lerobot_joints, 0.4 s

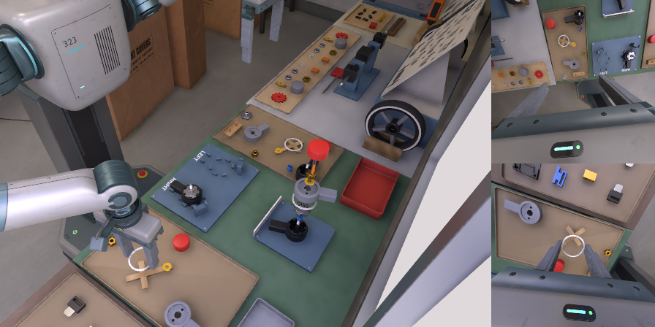R joints 100 54 -106 114 -88 80 -40, 547 -300 879, 1 0 -100, -99 -16 -1, 58. L joints 127 49 -101 112 119 -97 63, 498 256 1134, 0 0 -100, 0 -100 0, 128. Torso joints 639. Base. Camera 941 -518 1642, -35 58 -74, 83 55 4
{"right_j1.pos": 100.0, "right_j2.pos": 54.3, "right_j3.pos": -105.9, "right_j4.pos": 114.4, "right_j5.pos": -88.3, "right_j6.pos": 80.2, "right_j7.pos": -40.1, "right_grip.pos": 45, "left_j1.pos": 127.2, "left_j2.pos": 48.6, "left_j3.pos": -100.6, "left_j4.pos": 112.1, "left_j5.pos": 119.2, "left_j6.pos": -97.3, "left_j7.pos": 63.2, "left_grip.pos": 100, "t1.pos": 639.2, "forward.pos": 0.0, "left.pos": 0.0, "turn_left.pos": 0.0}

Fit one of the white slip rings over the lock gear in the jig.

{"right_j1.pos": 100.9, "right_j2.pos": 40.6, "right_j3.pos": -103.9, "right_j4.pos": 119.2, "right_j5.pos": -86.3, "right_j6.pos": 80.2, "right_j7.pos": -22.1, "right_grip.pos": 43, "left_j1.pos": 127.2, "left_j2.pos": 48.6, "left_j3.pos": -100.6, "left_j4.pos": 112.1, "left_j5.pos": 119.1, "left_j6.pos": -97.2, "left_j7.pos": 63.2, "left_grip.pos": 100, "t1.pos": 639.9, "forward.pos": 0.0, "left.pos": 0.0, "turn_left.pos": 0.0}
